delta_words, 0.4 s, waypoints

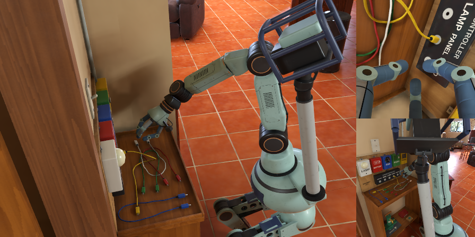R -199 851 1174, -70 67 -24, -70 -72 4, 25, tips 0 -21 146, 18 10 147, -18 10 146. Base. Camera 966, -3 55 83, 100 5 0

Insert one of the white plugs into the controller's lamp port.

R left 11 away 29 tipaway 36 ccw 26 tipright 1 open 1t500500500i500500501m500500500 B500501500
